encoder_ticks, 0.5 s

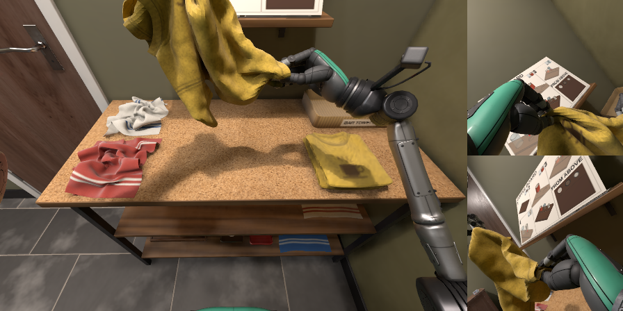R joints 30 27 -6 110 95 -46 22, 540 -82 1085, -2 99 -12, 93 6 36, 0, tips 14 40 125, 21 50 126, 4 50 126, -12 47 121, -27 49 109. L joints 76 33 -19 114 61 -75 15, 538 89 1263, 52 -42 -74, -58 46 -67, 1, tips 15 -38 125, 21 -54 127, 4 -52 127, -12 -48 122, -28 -49 109. Torso joints 209. Base. Head 0 38. Camera 158 0 1256, 68 0 -74, 0 -100 0
2389,2350,1984,3302,3134,1524,2303,0,14,40,125,21,50,126,4,50,126,-12,47,121,-27,49,109,2918,2421,1837,3340,2745,1196,2221,1,15,-38,125,21,-54,127,4,-52,127,-12,-48,122,-28,-49,109,209,0,0,2048,2048,2479

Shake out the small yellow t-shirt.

2502,2459,1996,3363,3038,1486,2387,0,20,75,107,19,30,117,5,41,120,-12,47,122,-27,50,109,2819,2475,1902,3381,2796,1221,2176,0,20,-76,107,19,-32,116,5,-39,120,-12,-48,122,-28,-49,109,209,0,0,2048,2047,2479
